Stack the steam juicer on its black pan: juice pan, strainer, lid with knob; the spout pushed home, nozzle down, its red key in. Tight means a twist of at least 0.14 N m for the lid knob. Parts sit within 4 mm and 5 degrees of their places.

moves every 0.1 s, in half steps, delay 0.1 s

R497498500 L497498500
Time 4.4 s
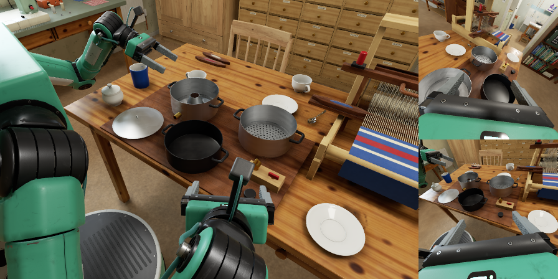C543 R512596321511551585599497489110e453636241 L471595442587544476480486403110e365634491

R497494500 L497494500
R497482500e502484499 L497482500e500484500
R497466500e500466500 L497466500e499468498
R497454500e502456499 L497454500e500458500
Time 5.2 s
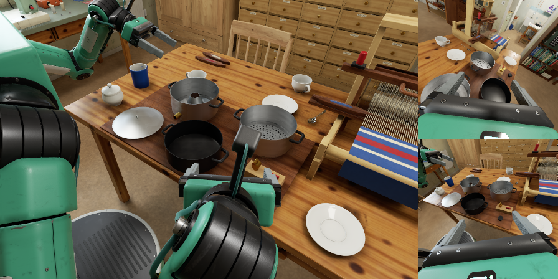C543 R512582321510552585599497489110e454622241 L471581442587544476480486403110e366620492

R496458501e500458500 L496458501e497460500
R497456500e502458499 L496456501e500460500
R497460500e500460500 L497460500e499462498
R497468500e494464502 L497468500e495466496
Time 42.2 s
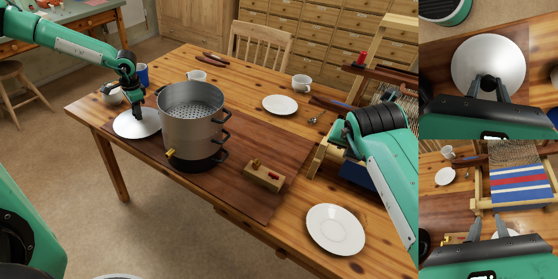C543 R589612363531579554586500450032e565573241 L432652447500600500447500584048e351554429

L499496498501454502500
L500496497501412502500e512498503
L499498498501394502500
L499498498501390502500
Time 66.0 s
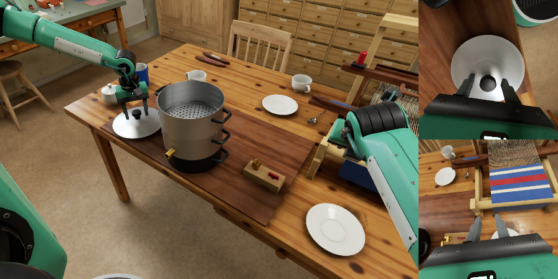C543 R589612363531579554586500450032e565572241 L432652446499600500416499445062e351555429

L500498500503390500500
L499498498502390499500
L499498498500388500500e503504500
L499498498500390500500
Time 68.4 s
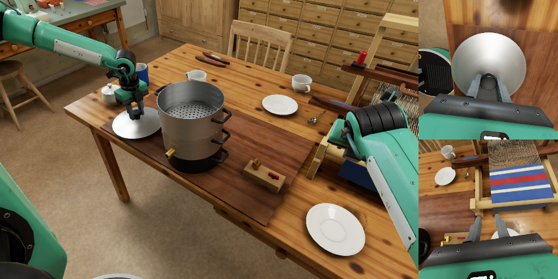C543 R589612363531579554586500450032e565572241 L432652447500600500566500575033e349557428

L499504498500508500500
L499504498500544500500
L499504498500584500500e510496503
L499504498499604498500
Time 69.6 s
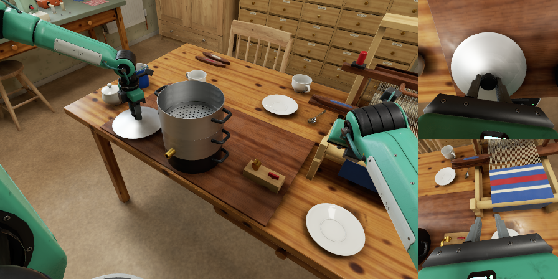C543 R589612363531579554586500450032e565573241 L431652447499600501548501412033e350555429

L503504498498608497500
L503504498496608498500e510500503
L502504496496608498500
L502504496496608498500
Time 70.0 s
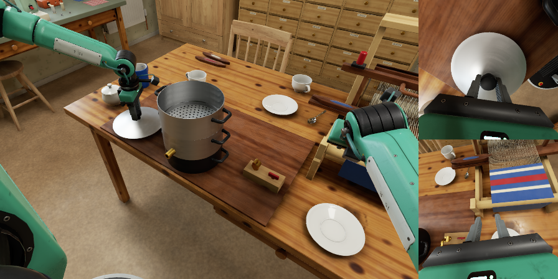C543 R589612363531579554586500450032e565573241 L432652447499600502470501405033e351555429

L499504496494608499500
L499504496496608501500e515498504
L499504496497602502500
L499506496497580502500
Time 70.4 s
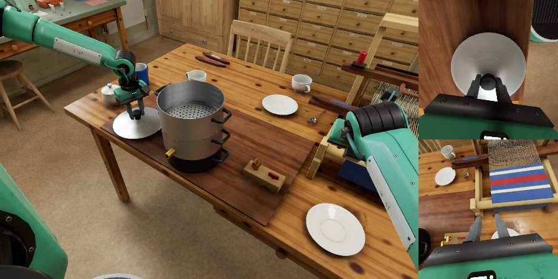C543 R589612363531579554586500450032e565573241 L432652447500600501412501453034e351554429

L499508496498560501500
L498508497500574500500
L496508498500592500500e506500501
L496506498500566500500e506498501
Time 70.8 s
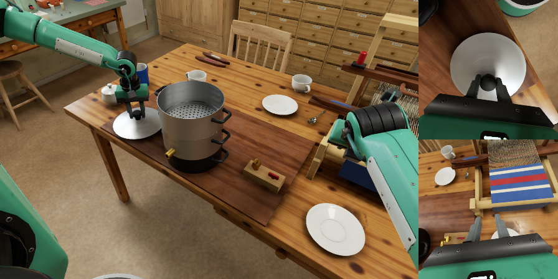C543 R589612363531579554586500450032e565573241 L432653447500600501400500505034e351554429

L496506498498528501500
hold
L497504500500504500500
L497500500
L499482498
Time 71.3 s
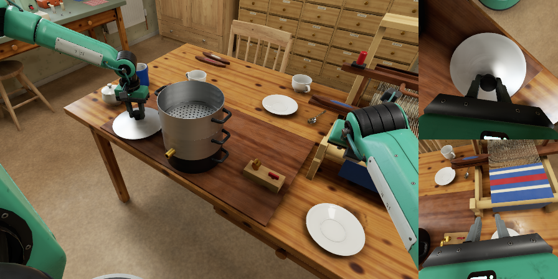C543 R589612363531579554586500450032e565572241 L432653447500600500401500516033e352554429

L499454498
L500422497500502500500
L500404497500506500500
L499396498500508500500
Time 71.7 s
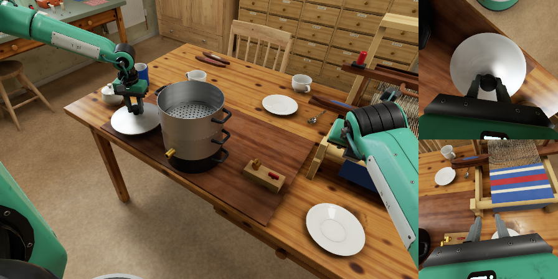C543 R589612363531579554586500450032e565572241 L432642446500600500402500518033e347549428

L500394500500508500500e482460493
L503394498500510500500e491458494
L508394494500510500500e496460495
L518396487500510500500
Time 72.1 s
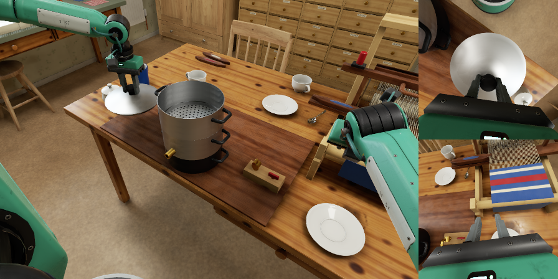C543 R589612363531579554586500450032e565573241 L433619446500600500403500525033e344540427

L527402479500512500500
L543412470500514500500
L555424460500514500500
L567440452500516500500
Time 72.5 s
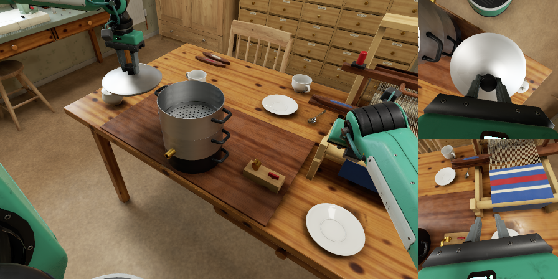C543 R589612363531579554586500450032e565573241 L440599441500600500406500534033e350533427

L577456446500516500500e577470509
L582474443500514500500e586472508
L584486442500514500500
L584494442500514500500
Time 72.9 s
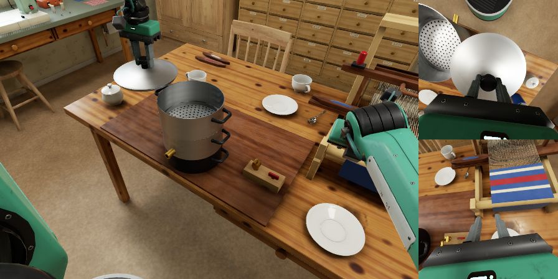C543 R589612363531579553586500450032e565573241 L457591430499600500410499544033e367528429

L584500442500514500500
L580502444499512498500e589494495
L575500446500512497500
L557498459502508499500
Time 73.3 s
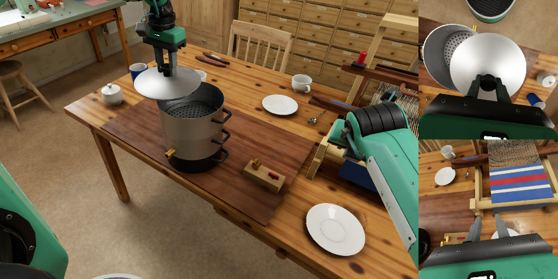C543 R589612363531579553586500450032e565573241 L476591417499600500415499553033e385526428

L535498473500506500500
L513498488
L500498497
L497498500
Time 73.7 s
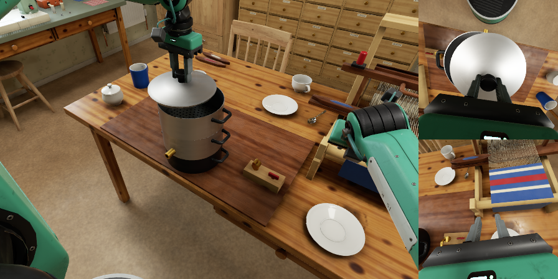C543 R589612363531579554586500450032e565573241 L483591412499600500417499556033e391526427

hold
hold
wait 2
L496498501
hold
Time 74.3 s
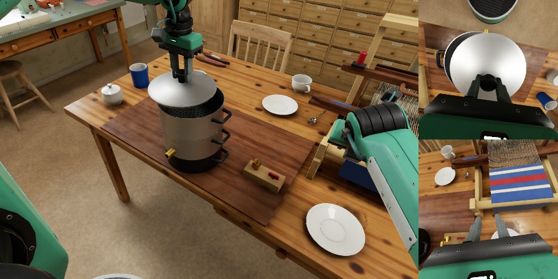C543 R589612363531579554586500450032e565573241 L483591412499600500417499556033e391526427

L494498499
hold
hold
L510500490
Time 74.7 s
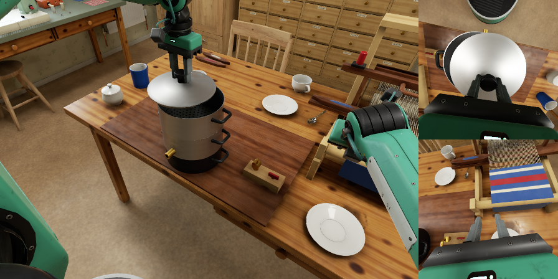C543 R589612363531579554586500450032e565573241 L482592412499600500417499556033e391526427

L524502479
L529504475
L524502479
L513504488
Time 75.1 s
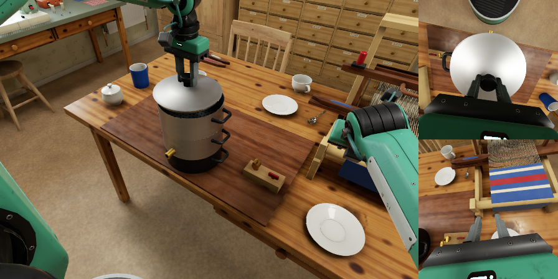C543 R589612363531579554586500450032e565573241 L488593408499600500417499556033e397527425

L502508496
L496512501
L496514501
L496514498
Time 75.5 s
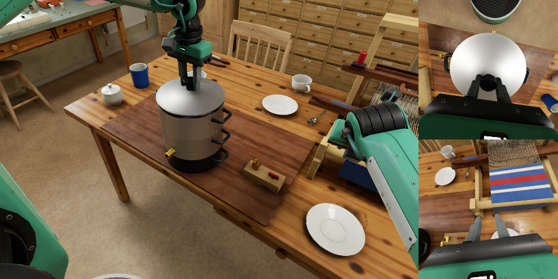C543 R589612363531579554586500450032e565573241 L489596408499600500417499556033e398528426

L496514498
L497508500
hold
hold
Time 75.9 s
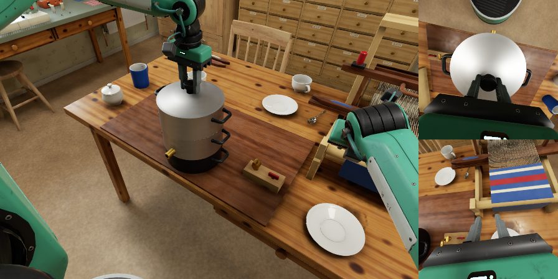C543 R589612363531579554586500450032e565573241 L489597407499600500417499556033e398529426

hold
R482504506494502502500 L497504500
R464510512489502506500 L497506500
R441516522484502509500
R425522527478504514500 L497508500
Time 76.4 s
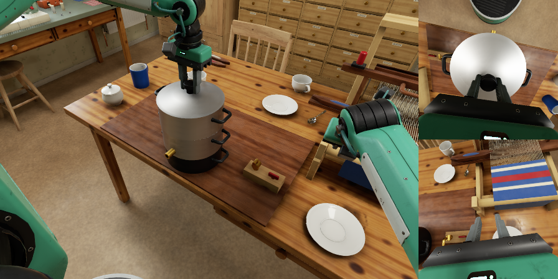C543 R584614365529582549586500449032e565574246 L489597407499600500417499556033e398529426

R413524531475504517500 L497510500e504500499
R410524533473504518500
R410524533470504517500 L497512500
R409528532470504517500 L497514500
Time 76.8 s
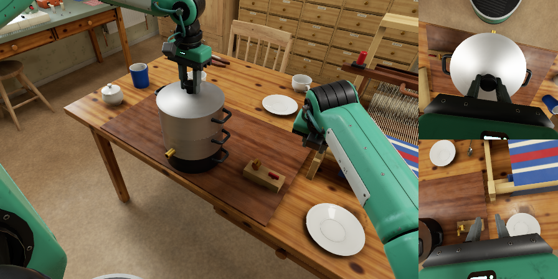C543 R566620372519593532584501446032e564576265 L489597407499600500417499556033e398529426

R410530530473504518500 L497516500
R415534530475506517500
R422538526475504514500 L497518500
R434540522478504514500
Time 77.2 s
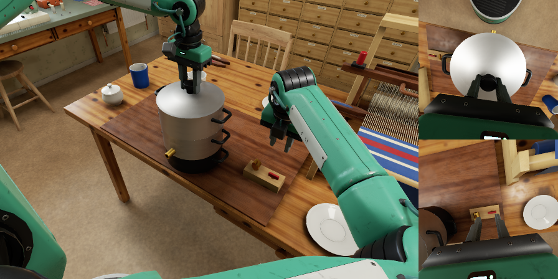C543 R547627379507599512582501442032e558579283 L489597407500600500417499556033e399529426

R455536517484504512500 L497520500500500500500
R476528508489502508500
R490514503
hold
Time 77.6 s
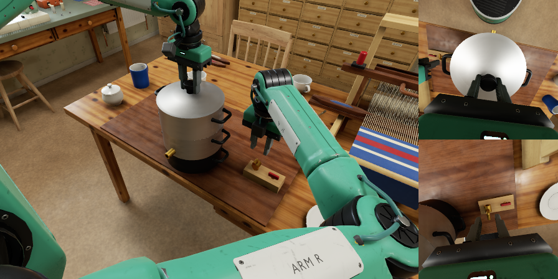C543 R538634382500600500580500441032e554582290 L489597407500600501417499556033e399529426

hold
hold
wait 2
R501500502
hold
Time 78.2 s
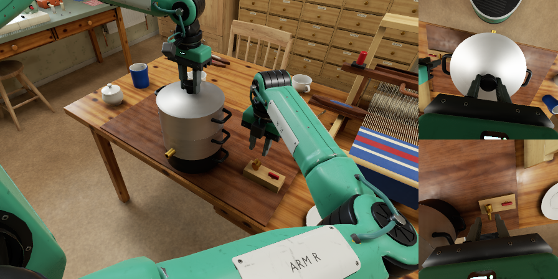C543 R538634382500600501581500441032e554582290 L489597407500600501417499556033e398529426

hold
hold
R500514497499498498500
R500528497
R500540497500498500500
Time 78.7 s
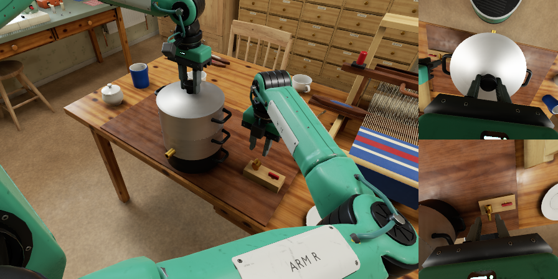C543 R539637382501600500581499441032e554583290 L489597407500600501417499556033e398529426

R502544499500498500500
R502540499
R498530501
R499520498
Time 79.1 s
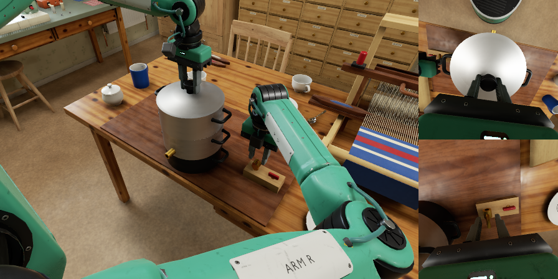C543 R539645381501600500582499442032e552586290 L489597407500600501417499556033e398529426

R500510500
hold
hold
R500500500500500500468
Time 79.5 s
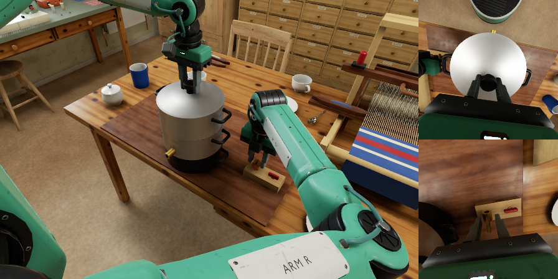C543 R539648381501600500582499442032e552587290 L489597407500600501417499556033e398529426

hold
hold
hold
hold
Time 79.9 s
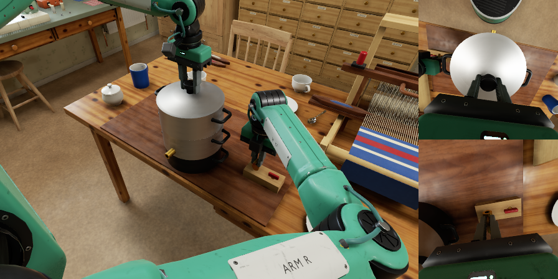C543 R539648381501600500582500442009e552587290 L489597407500600501417499556033e398529426

hold
R499478498
R499460498
R500454500
R501460494504498499500
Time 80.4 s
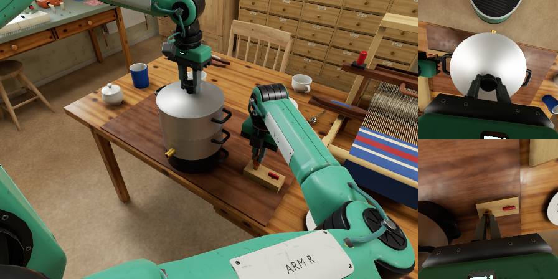C543 R539641381501600500582500442009e553584290 L489597407500600501417499556033e398529426

R503466480513496500500
R504472462520494503500
R507476440526492505500e535498398
R509478426530488507500
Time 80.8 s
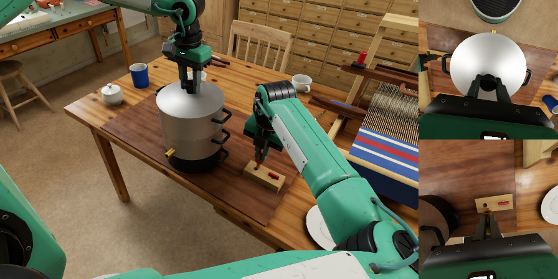C543 R540635373499599514584508446009e559583275 L489597407500600501417499556033e398529426

R508478418533488510500
R506482418532488513500
R504486419532486513500
R502488420532488513500
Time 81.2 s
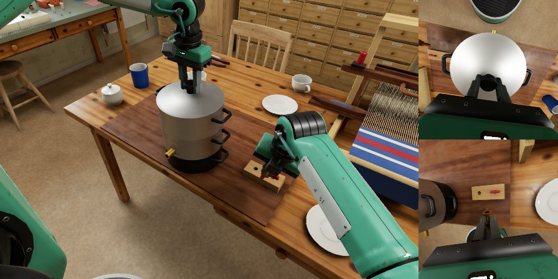C543 R541631355489592538587527459009e562582243 L489597407500600501417499556033e398529426

R499492423532488513500
R496494425535488513500
R491496429535490513500
R486498432534492512500
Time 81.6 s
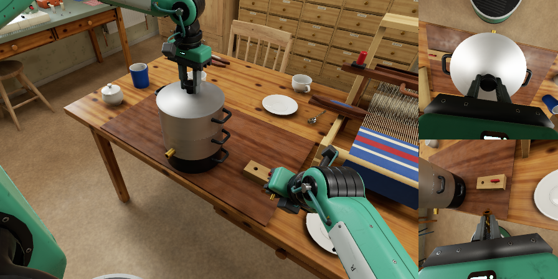C543 R540630339477578559587544476009e558576214 L489597407500600501417499556033e398529426

R480500437534494509500
R474504442536496508500
R465508454535498506500
R459512466532502503500
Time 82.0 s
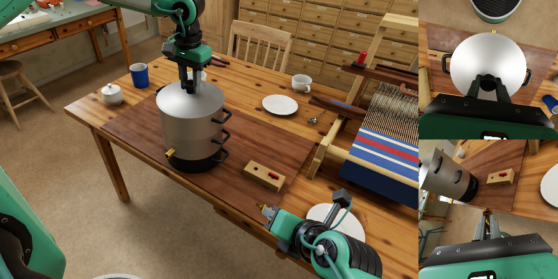C543 R534630326471558576584553492009e551566197 L489597407500600501417499556033e398529426

R455514481528506497500
R454514495521508494500
R450514503518508494500
R448514507518510494500
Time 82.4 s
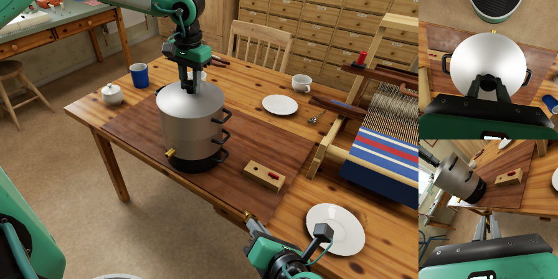C543 R524634323477545586586551497009e548568194 L489597407500600501417499556033e398529426

R445514514516512491500e498540511
R444514522513514488500e504548525
R441516525510516487500e503558533
R430516533511520484500
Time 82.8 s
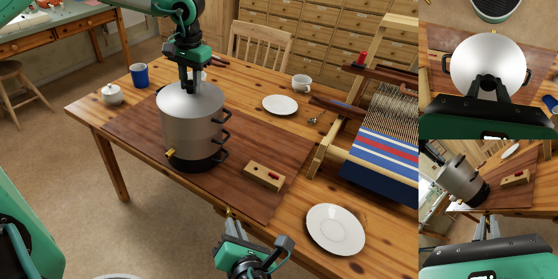C543 R512637327490537593589545492009e548578198 L489597407500600501417499556033e398529426

R418516544510524480500
R415516550510526477500
R416514551509528476500
R420510553509528476500
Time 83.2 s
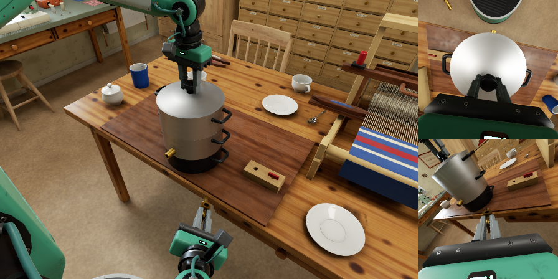C543 R494641338513529595592531477009e541607213 L489597407500600501417499556033e399529426

R421508555507528477500
R423506554507528477500
R423504554506526475500e393606591
R427502556506526475500e392588592
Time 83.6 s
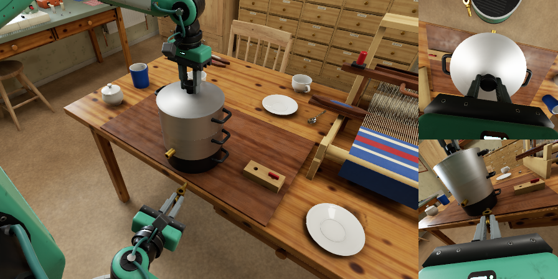C543 R478642350537519591590515460009e520634232 L489597407500600501417499556033e399529426

R430502556509526476500e389570589
R434498555509524476500
R441496552509520478500
R460496540508514484500
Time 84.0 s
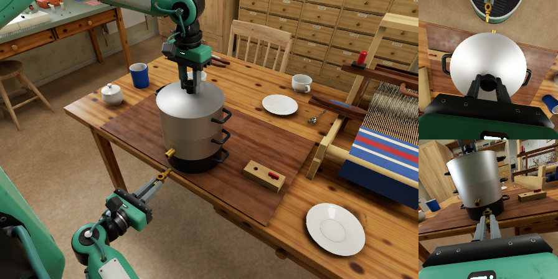C543 R463642362556505583583502444009e497646250 L489597407500600501417500556033e399529426

R476496528509506488500
R491498514505502494500
hold
hold
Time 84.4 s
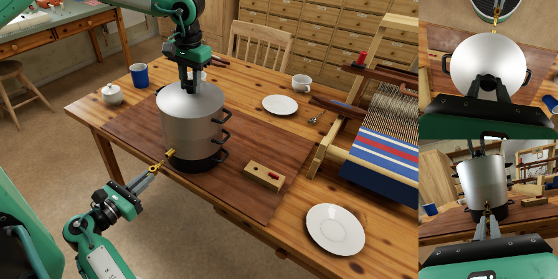C543 R460642366559499581581500441009e493647255 L489597407500600501417500556033e399529425

R500498500
hold
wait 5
R502494503499500498500
R506488508496498498500
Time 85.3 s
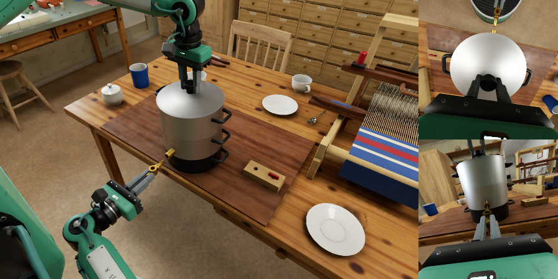C543 R460641366558499581581500442009e493647256 L489597407500600501417500556033e399529426

R507490510496498498500
R506496508
R504498509
R506498511
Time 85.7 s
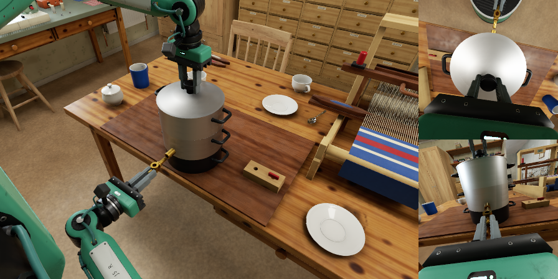C543 R462640368558500582582497442009e494647257 L489597407500600501417500556033e399529426

R507498510
R506500508
R506500508
R507500510
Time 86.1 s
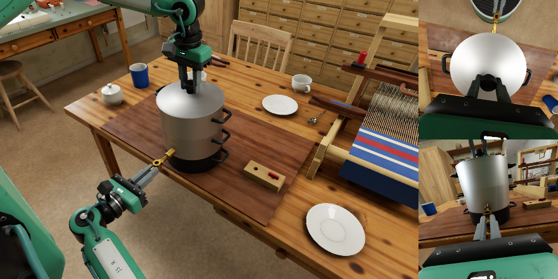C543 R463640370558500582582498442009e494647258 L489597407500600501417500556033e399529426

hold
hold
hold
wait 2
R511500514
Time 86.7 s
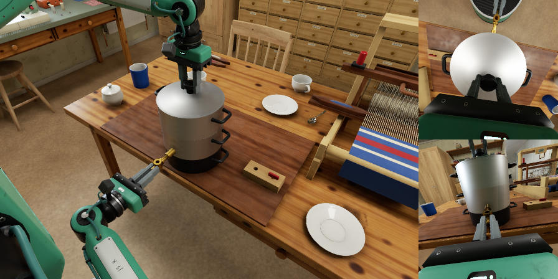C543 R463640371558500582582498442009e494647258 L489597407500600501417500556033e399529425

R518500524
R522500529e514494522
R524500532
R523500530
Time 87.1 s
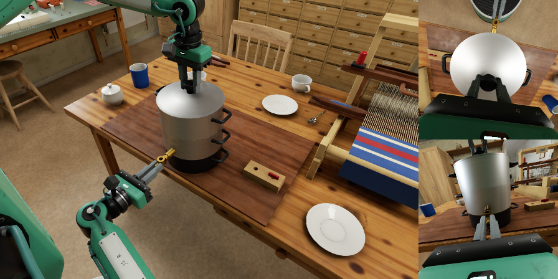C543 R466640375558500582582498442009e496646261 L489597407500600501417500556033e399529425

R521500527
R518500524 L496520498
hold
hold
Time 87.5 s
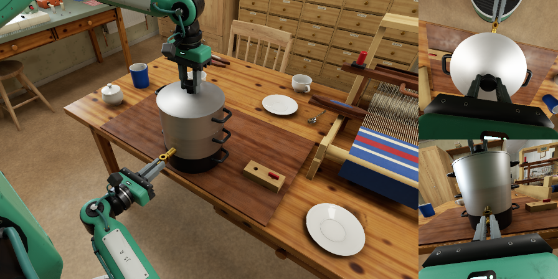C543 R466640376558500582582498442009e496646262 L489597407500600501417500556033e399529425

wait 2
R514500515
R509500508
R504500502
R500500497
hold
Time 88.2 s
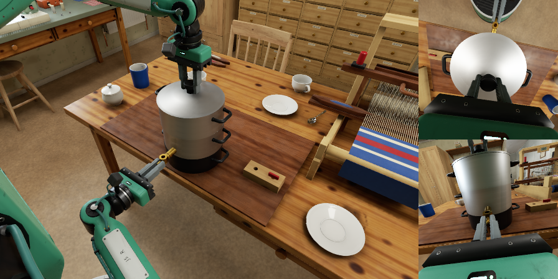C543 R466640376558500582582498442009e496646261 L489597407500600501417500556033e399529426

R500500497
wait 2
R502500499
R502500499500500500523
hold
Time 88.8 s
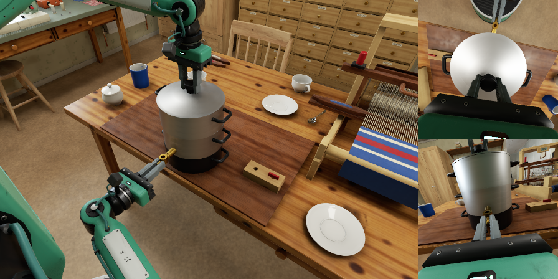C543 R467640375557500582582498443022e496646261 L489597407500600501417500556033e399529426

R500500500
hold
R498500497
R490500483
R479500469
